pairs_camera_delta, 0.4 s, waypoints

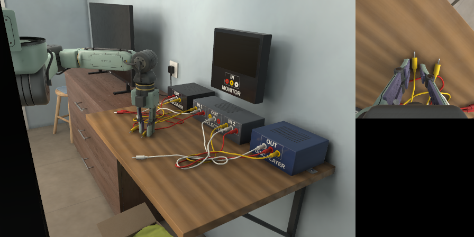R -114 38 1047, -2 92 38, -93 -15 32, 23. Base. Camera 458, 2 -92 -38

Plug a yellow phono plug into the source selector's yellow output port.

position x=+0 y=+0 z=+0 grip=-23 | base forward=+0 left=+0 turn_left=+0.0
